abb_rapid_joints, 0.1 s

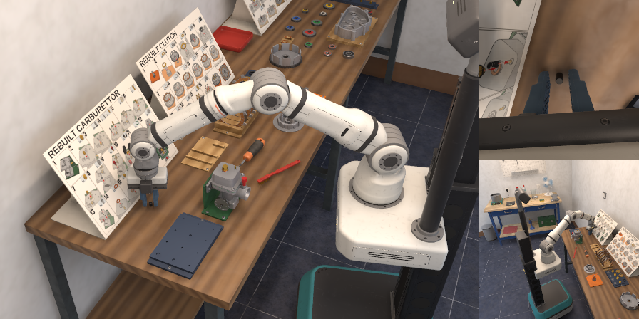R joints -13 52 68 0 58 93, 724 147 867, 1 0 -100, -99 -17 -1, 22. Torso joints 464. Base. Camera 287 1340 2119, 11 -75 -66, -99 -14 0
MoveAbsJ [-12.6,52.5,68.4,-0.3,58.4,92.9], vmax, fine, tool0;
g_MoveTo 21.9;
Set_torso [464.3];
Set_base [0.0,0.0,0.0];

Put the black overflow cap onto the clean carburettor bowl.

g_MoveTo 1.7;
Set_base [-0.1,0.0,0.0];
